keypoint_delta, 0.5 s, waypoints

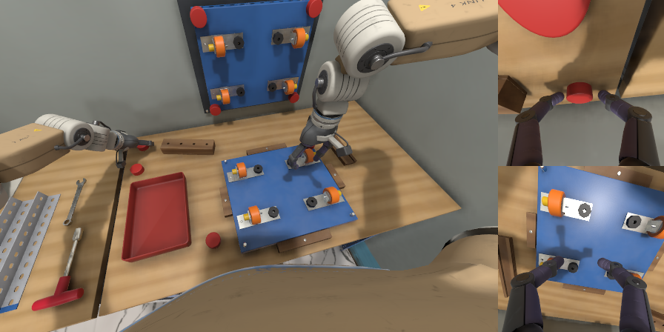R 164 408 307, 0 100 0, -91 0 -41, 53, tips 0 -35 146, 0 34 146. L -429 534 483, -5 80 60, -100 0 -8, 53, tips 0 35 146, 0 -35 146. Base. Camera 553, 0 81 58, 100 0 0

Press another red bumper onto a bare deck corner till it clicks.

R500500500504500502496500498t500500499i500500500 L500500500511500501489500499t500494500i500506500
